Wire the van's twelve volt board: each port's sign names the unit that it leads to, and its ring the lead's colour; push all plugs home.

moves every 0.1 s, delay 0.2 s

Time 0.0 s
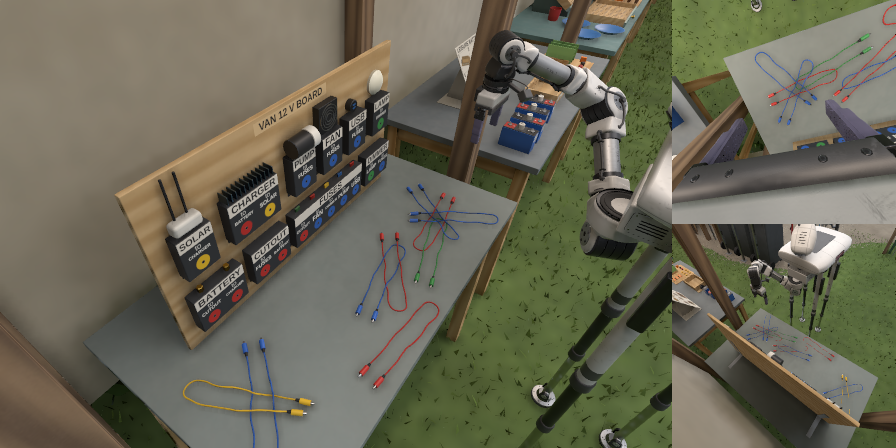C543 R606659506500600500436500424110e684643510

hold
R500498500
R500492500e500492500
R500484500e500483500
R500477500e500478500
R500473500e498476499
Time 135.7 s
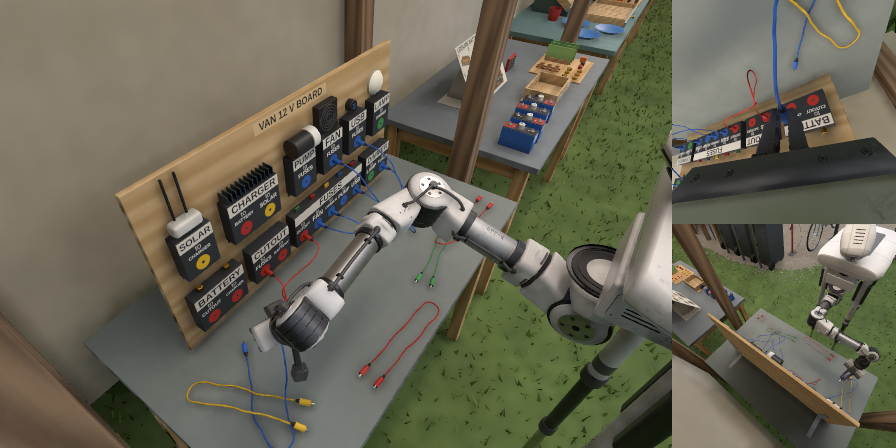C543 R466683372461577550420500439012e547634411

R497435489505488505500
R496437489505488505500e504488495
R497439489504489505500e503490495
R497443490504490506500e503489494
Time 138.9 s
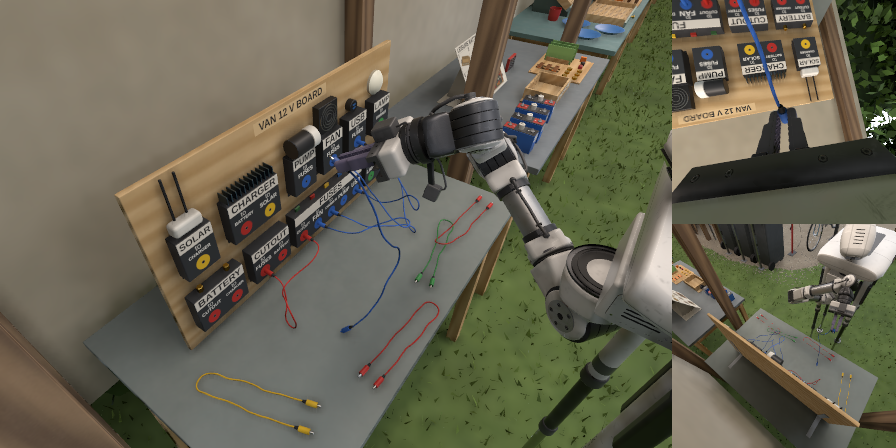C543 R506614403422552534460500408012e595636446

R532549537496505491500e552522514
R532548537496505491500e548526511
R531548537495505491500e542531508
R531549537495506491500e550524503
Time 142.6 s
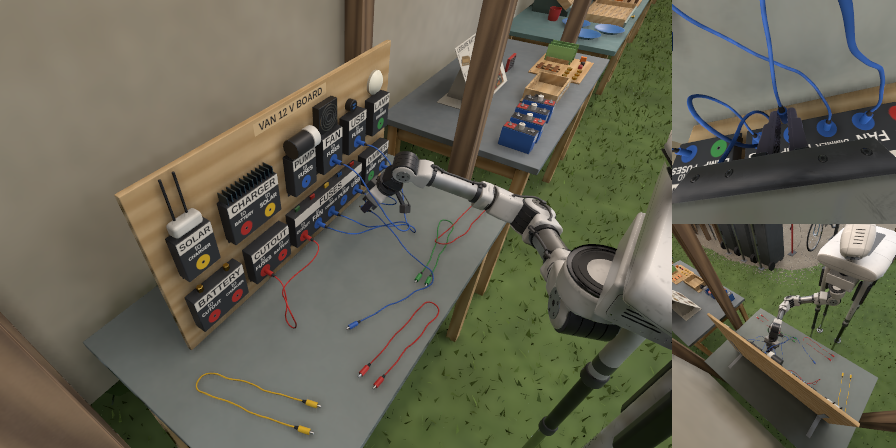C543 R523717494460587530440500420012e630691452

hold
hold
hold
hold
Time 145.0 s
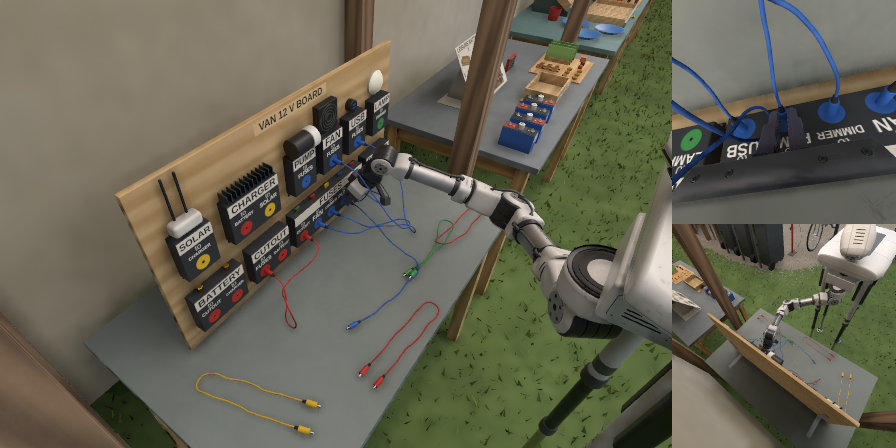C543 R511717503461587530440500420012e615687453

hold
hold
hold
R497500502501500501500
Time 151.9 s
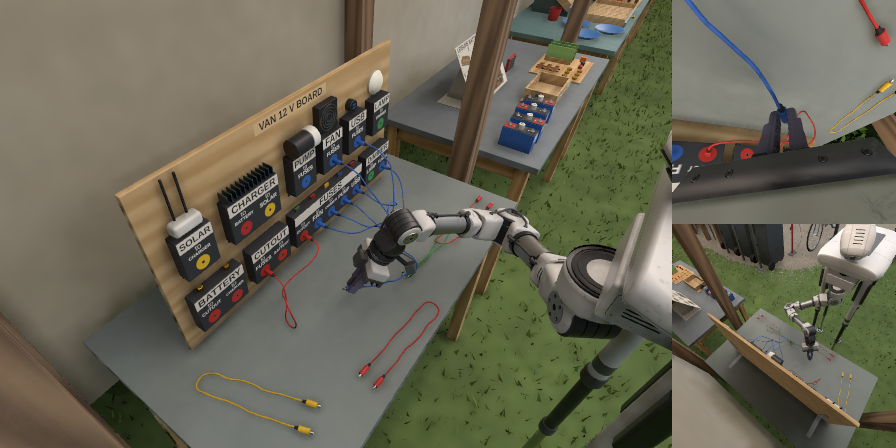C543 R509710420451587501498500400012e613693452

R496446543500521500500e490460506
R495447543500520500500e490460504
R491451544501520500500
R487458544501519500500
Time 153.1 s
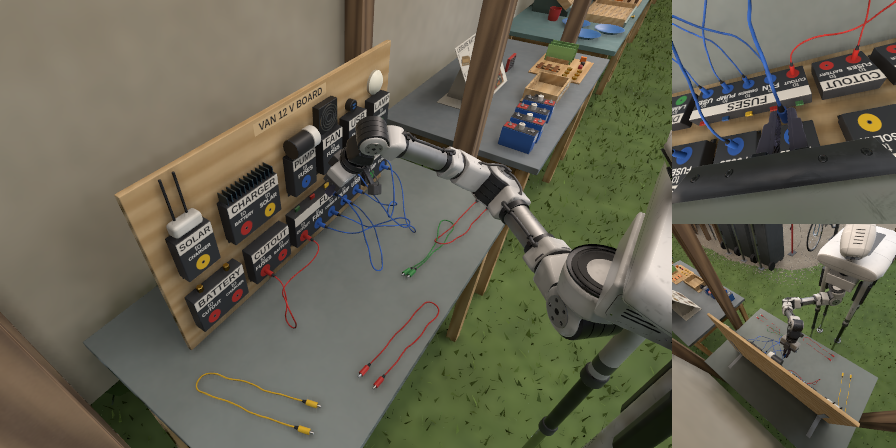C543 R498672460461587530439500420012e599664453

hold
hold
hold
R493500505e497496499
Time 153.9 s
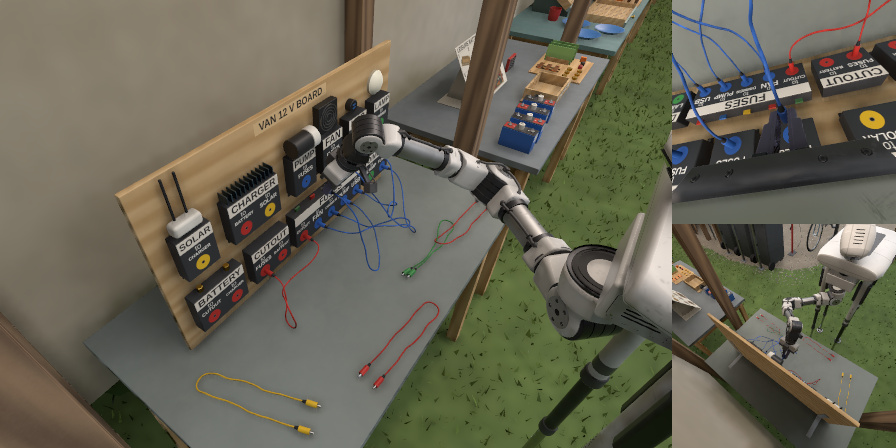C543 R494672463461587529440500420012e595663452

R490500507
R492500506
R493499505
R493500505
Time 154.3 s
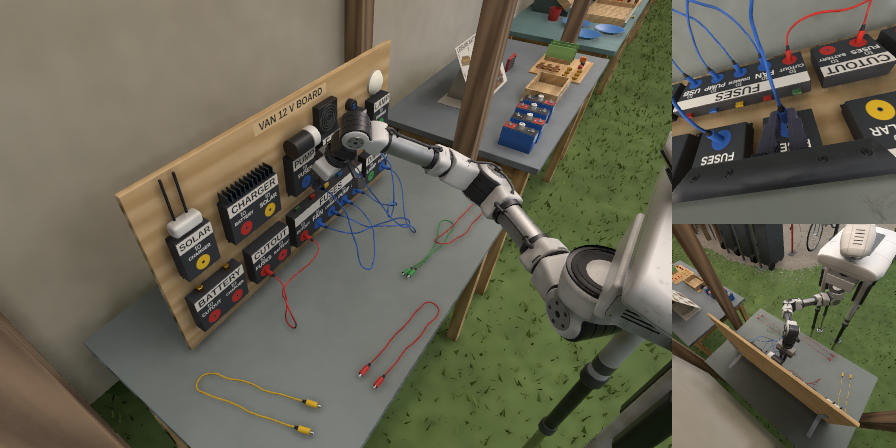C543 R488672467461587530440500420012e591662451

R494500505
R494500505
R493500505
R492501506
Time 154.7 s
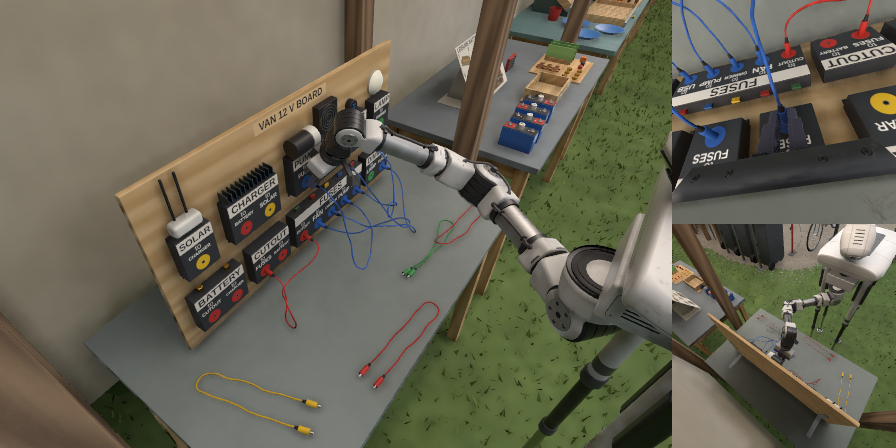C543 R486672469461587530440500420012e589662450

R491501507
R491501507
hold
hold
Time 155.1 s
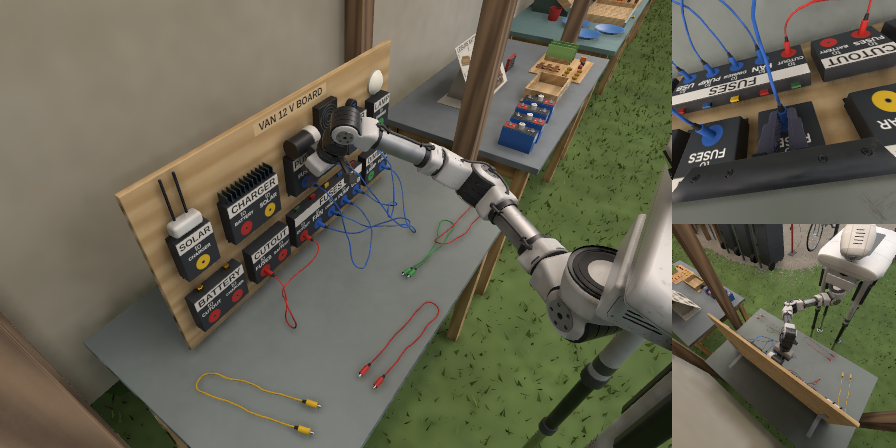C543 R484672470462588529440500420012e587661450

hold
hold
R497500502501500501500
R500500501500500500517
R500500500500500500500
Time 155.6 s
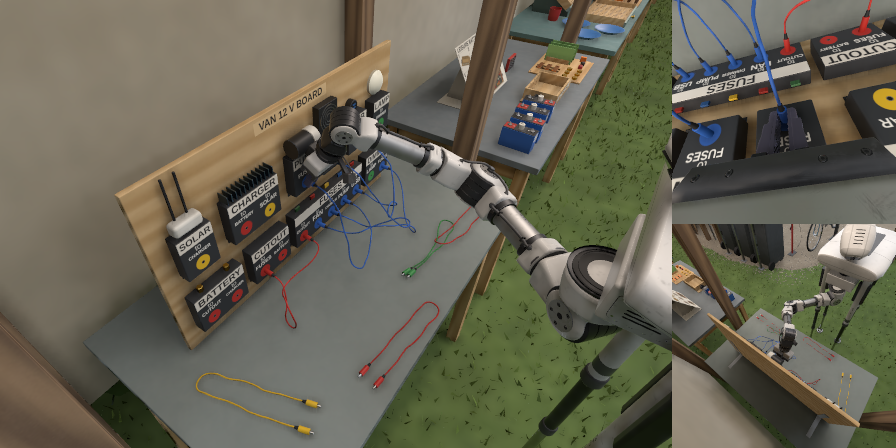C543 R484672470461587529440500420012e587661450

hold
hold
hold
hold
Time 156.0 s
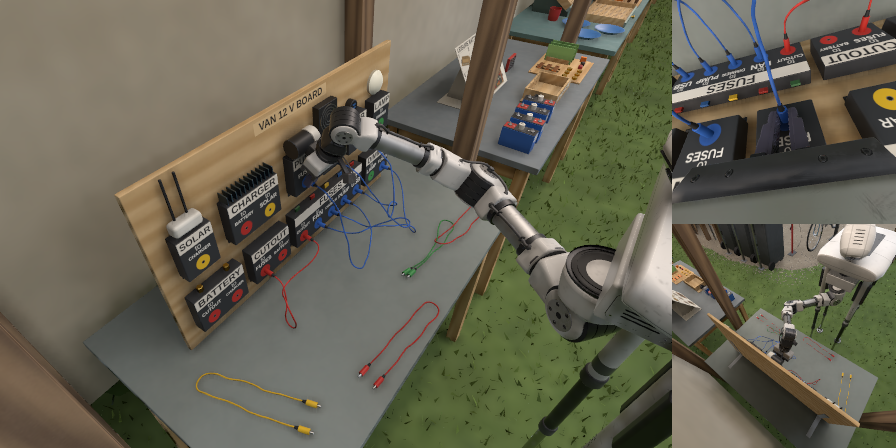C543 R484672470461587529440500420028e587661450

R502498499e504496501
R510489493
R519478487
R527470482
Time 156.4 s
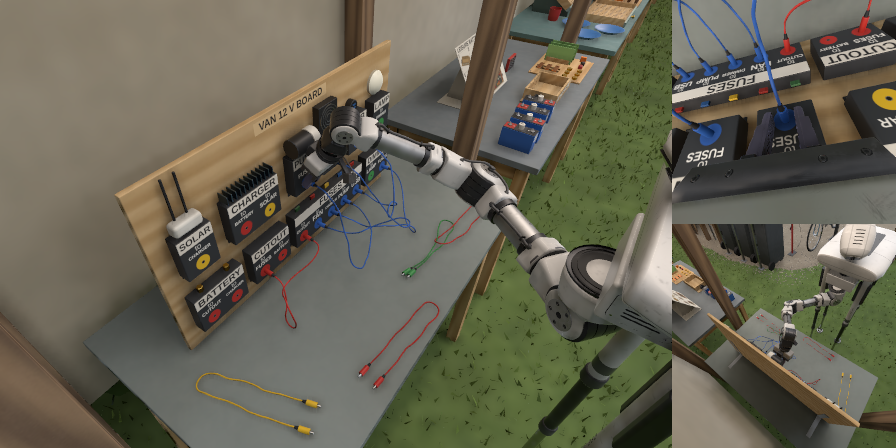C543 R486670469461587529440500420029e589660450

R532469481500503500500e521485504
R542480487500512500500e535476505
R552495493500521500500e550467504
R559509501500527500500e555465500
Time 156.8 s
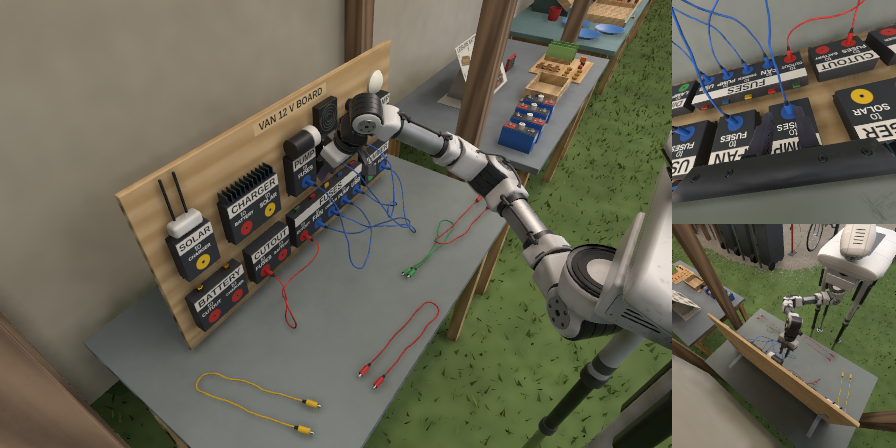C543 R499659461463587532434500425029e599653452

R561518507500529500500e552480499
R561524514499528500500e551487497
R560527520499525500500e551491495
R560528525500523500500e549501495
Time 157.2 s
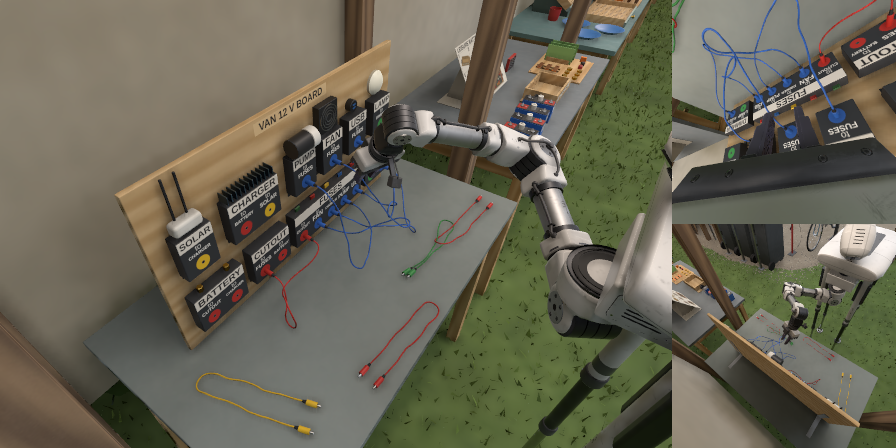C543 R525665463478587545410499456029e622643451

R559528527500520500500e545511495
R557529529499518499500e542517495
R555529530499517499500e541517493
R555529530500517500500e540516490
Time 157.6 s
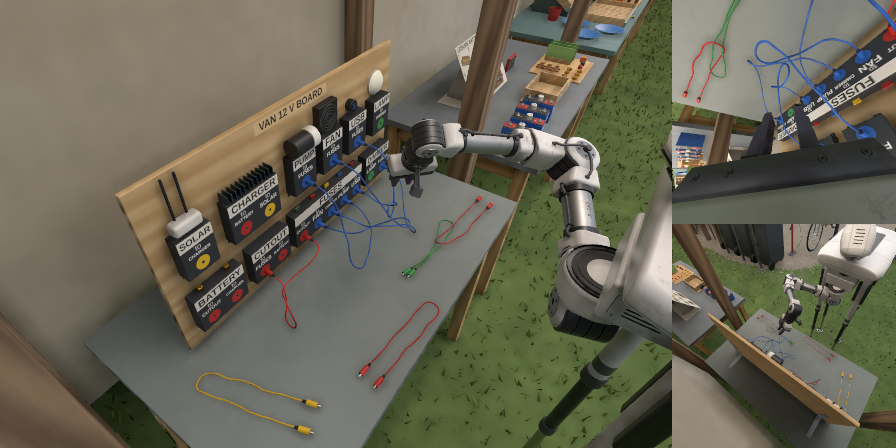C543 R550677474492587549401499486029e642647449

R554528530500516500500e539517488
R553529531500515500500e535517487
R553529532500515500500e533517486
R553528532500515499500e530516486
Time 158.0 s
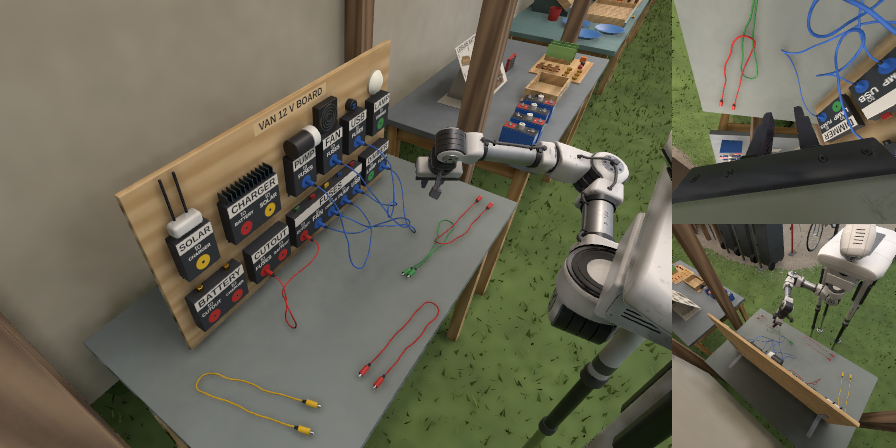C543 R574690487504587549400499510029e659654444

R553528531501514499500e526515486
R553529532501514500500e524517486
R553529532500514500500e521517487
R552529532500514500500e516515489
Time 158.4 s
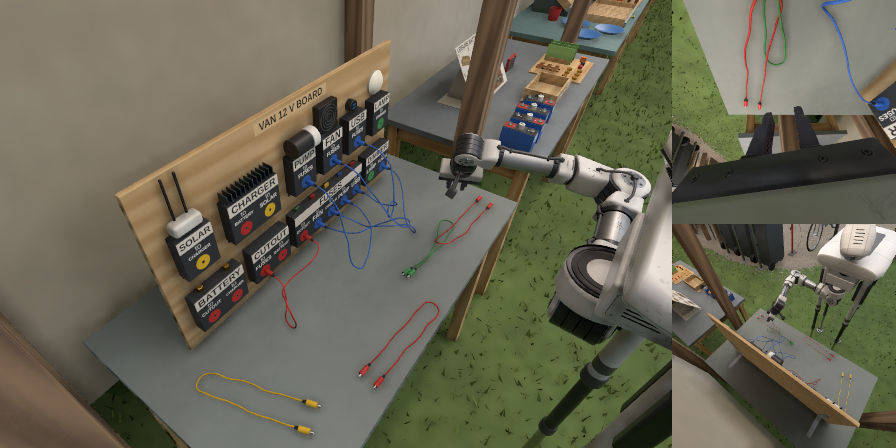C543 R597702500515587547405499531029e671661437

R552529531500515500500e512513491
R551529530501515500500e509514493
R547529528501515500500
R535530520501514500500
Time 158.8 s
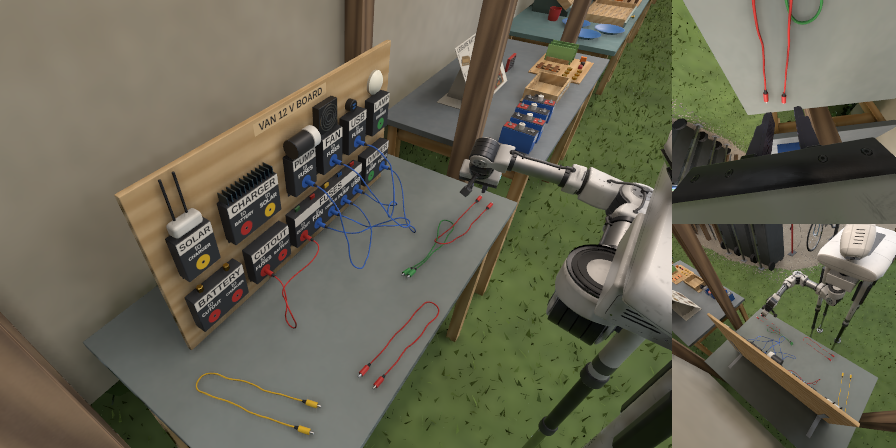C543 R620715513525587543414499551029e676668433

R520528511500513500500
R508518505500509499500e496506503
R503508502500504499500
R501502500
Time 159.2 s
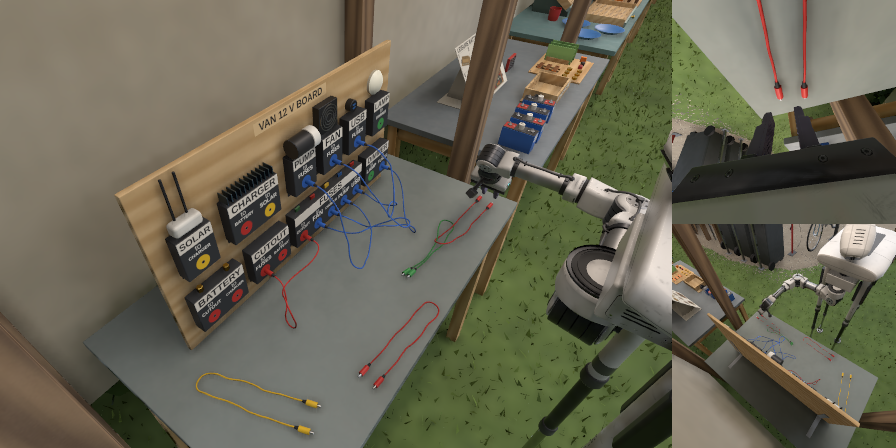C543 R630726519532587538425500566029e676674434

hold
hold
hold
R503510502500502500500e499502500
R506520504500503500500e498508500
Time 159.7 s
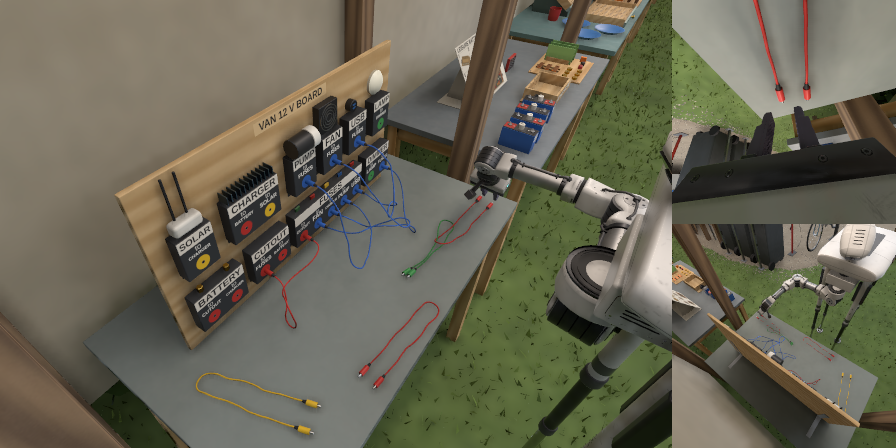C543 R631727519533587537425500566029e675673434

R505524505e498511500
R504523504500501500500e499510500
R503518503
R501514501
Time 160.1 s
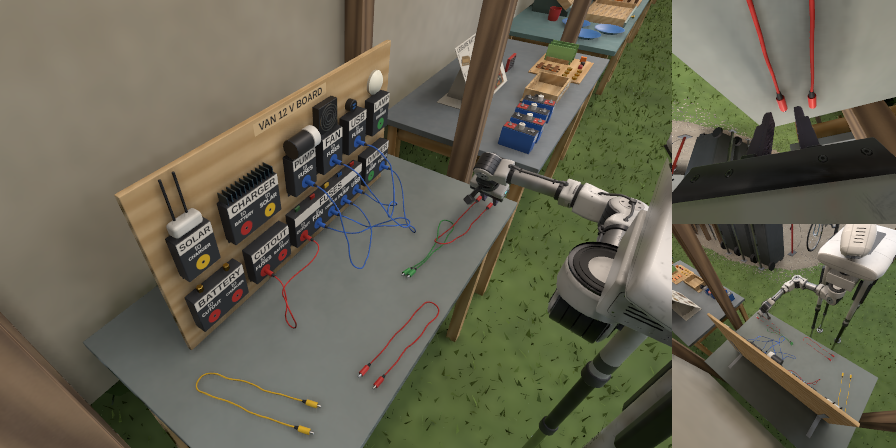C543 R633736521534587536427500569029e675677434

R500508500
hold
hold
R500500500500501500471
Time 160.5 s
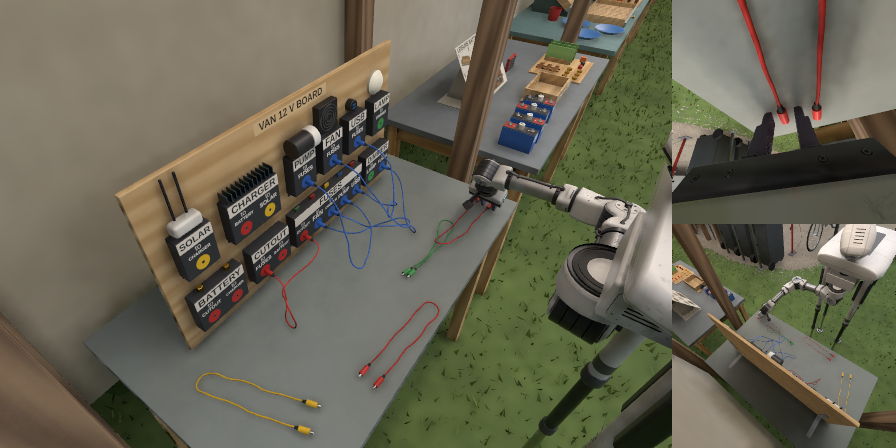C543 R633740521534587536427500569029e674679434

hold
hold
hold
hold
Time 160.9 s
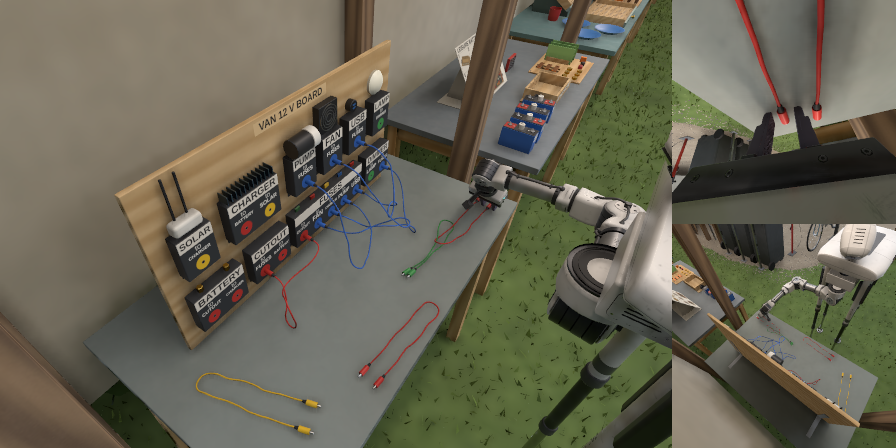C543 R633740521535587536428500569029e674679434

hold
hold
hold
hold
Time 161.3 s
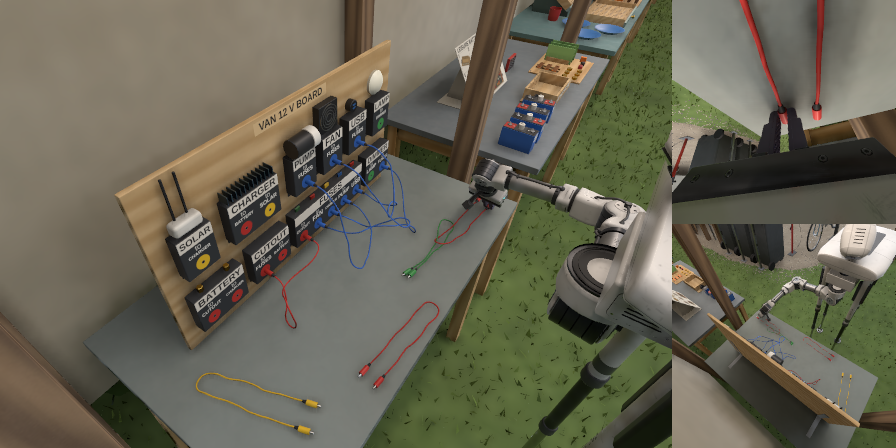C543 R633740521535587536428500569011e674679434

hold
R500486500500498500500
R499470500501495500500
R498453499501493499500e508474496
R496444498502491499500
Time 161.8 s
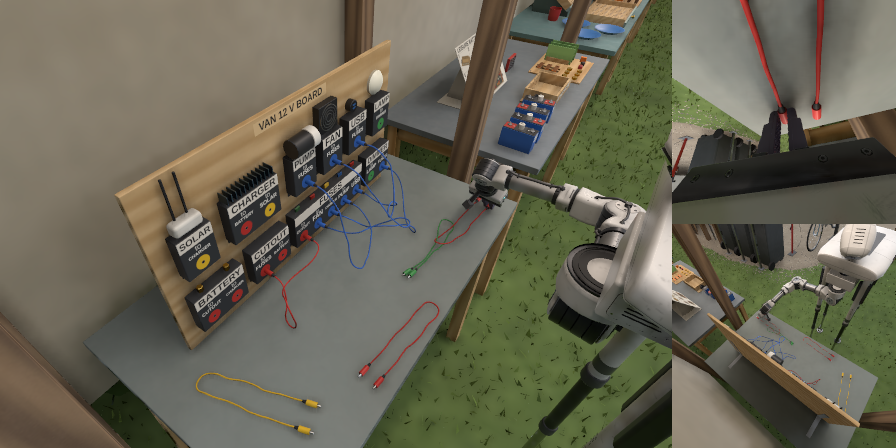C543 R633736521534587537427500568011e675677434

R494437498503489498500
R492435497503488497500e507467493
R492434497504488497500e505464493
R492434497504487498500e505466491
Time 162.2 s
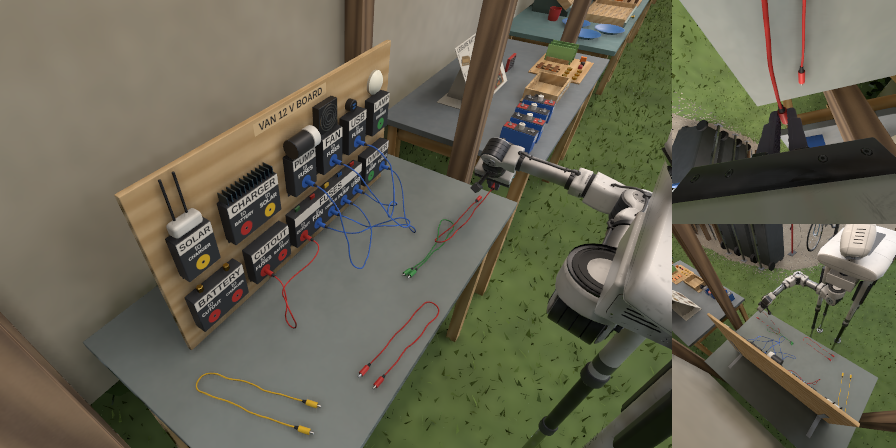C543 R631711520530584545417499556011e679663431

R492435497504487498500e504471491
R492435497505488498500e502471491
R490437496505489498500e500472492
R489439496505489498500e498474493
